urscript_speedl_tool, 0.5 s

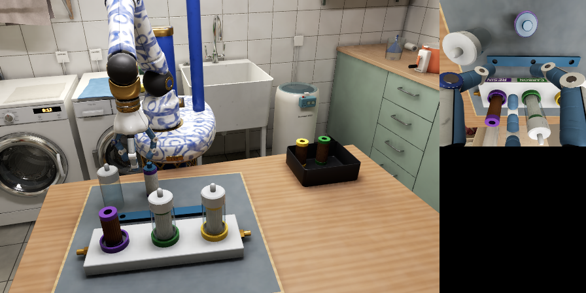R -239 460 797, -1 100 0, 93 1 -38, 57, tips 0 -37 147, 32 18 146, -32 19 147. Base. Camera 1507, -1 47 88, 100 2 0

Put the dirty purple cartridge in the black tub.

speedl(in_tool([-0.250, 0.048, -0.015, 0.00, 0.00, 0.00]), a=5)
rq_move(151)
set_thumb([0.000, 0.000, 0.000])
set_index([0.000, 0.000, 0.000])
set_middle([0.000, 0.000, 0.000])
set_base([0.000, 0.000, 0.000])
